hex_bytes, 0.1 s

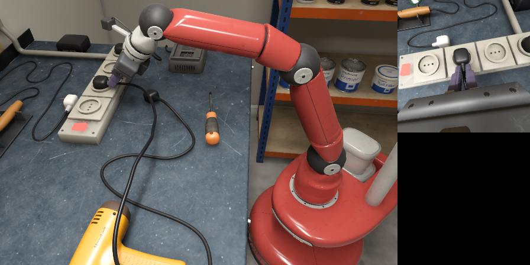R -234 471 686, -61 77 16, 13 -10 99, 11. Camera 1386, -2 70 72, 100 2 0

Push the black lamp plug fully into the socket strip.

800800800800800800FEF
